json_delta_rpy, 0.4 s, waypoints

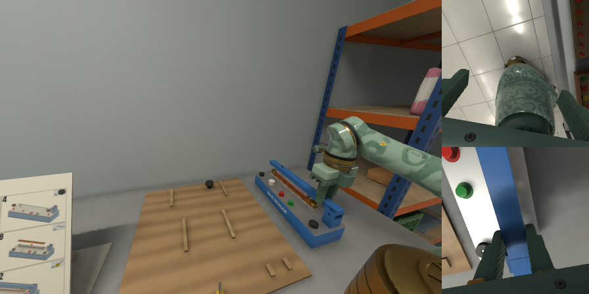R 252 -554 115, 4 -3 -100, -51 -86 1, 26. L 331 350 63, -7 -1 -100, 49 -87 -3, 110. Base. Head -46 20. Camera 222 -67 423, 65 -67 -35, -72 -70 0

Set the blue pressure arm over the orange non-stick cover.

{"right": {"position": {"x": 0.3, "y": 0.1, "z": -3.7}, "rotation": {"roll": -0.6, "pitch": -0.6, "yaw": 0.1}, "grip": 0.00}, "left": {"position": {"x": 0.0, "y": 0.1, "z": 0.0}, "rotation": {"roll": -0.2, "pitch": -0.3, "yaw": 0.0}}, "base": {"forward": -0.6, "left": -0.4, "turn_left": 0.0}}
